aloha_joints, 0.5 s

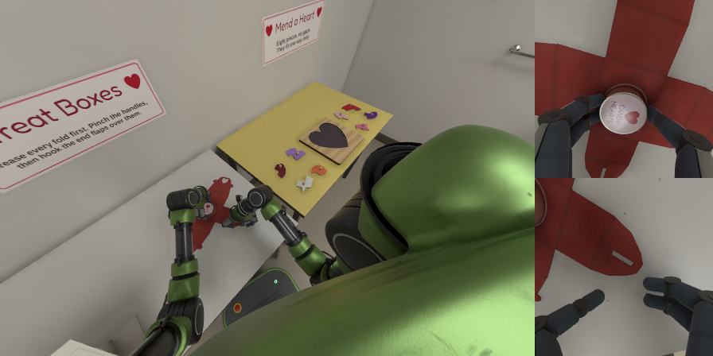R joints -10 -13 122 43 -86 119, 389 -73 807, 3 13 -99, -23 -96 -14, 46, tips 0 -32 130, 12 31 131, -12 31 131. L joints -21 9 100 12 -70 162, 541 25 801, 0 0 -100, 79 -62 0, 53, tips 0 36 145, 12 -34 147, -12 -34 147. Torso joints 575. Base. Camera 94 -37 1570, 49 -29 -82, -51 -86 0
[-0.361, 0.151, 1.741, 0.203, -1.220, 2.833, 0.42, 0.000, 0.036, 0.145, 0.012, -0.034, 0.147, -0.012, -0.034, 0.147, -0.175, -0.229, 2.130, 0.750, -1.508, 2.085, 0.36, 0.000, -0.032, 0.130, 0.012, 0.031, 0.131, -0.012, 0.031, 0.131, 0.575, 0.000, 0.000, 0.000]

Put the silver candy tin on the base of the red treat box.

[-0.361, 0.151, 1.741, 0.203, -1.219, 2.833, 0.64, 0.000, 0.055, 0.149, 0.012, -0.052, 0.150, -0.012, -0.057, 0.150, -0.177, -0.228, 2.129, 0.750, -1.506, 2.084, 0.37, 0.000, -0.031, 0.130, 0.012, 0.031, 0.131, -0.012, 0.030, 0.131, 0.575, 0.000, 0.000, 0.000]
